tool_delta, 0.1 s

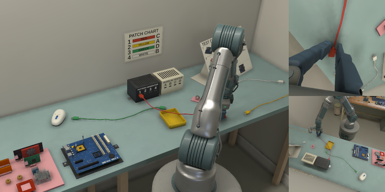R 413 1061 1433, 2 97 24, 7 -24 97, 16. Base. Camera 1909, 1 56 83, 100 -2 0

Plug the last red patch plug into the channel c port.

R501503486500500500484 B500500500
